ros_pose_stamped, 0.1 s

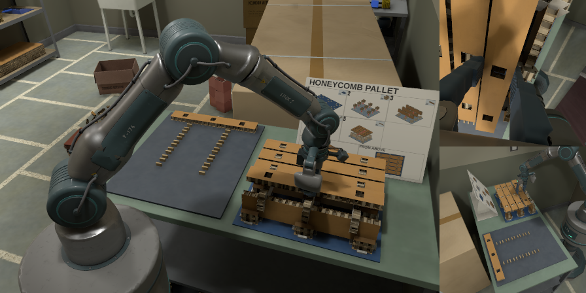R 315 -530 136, 3 0 -100, -99 16 -3, 52. Base. Camera -500 -481 872, 79 20 -58, 22 -98 -5
pose: {position: {x: 0.3146, y: -0.5301, z: 0.1364}, orientation: {x: -0.647, y: 0.762, z: -0.011, w: 0.010}}
gripper: {position: 0.0517}
base: {forward: 0.0000, left: 0.0000, turn_left: 0.000}

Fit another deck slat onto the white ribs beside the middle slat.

pose: {position: {x: 0.3147, y: -0.5306, z: 0.1304}, orientation: {x: -0.648, y: 0.762, z: -0.012, w: 0.010}}
gripper: {position: 0.0459}
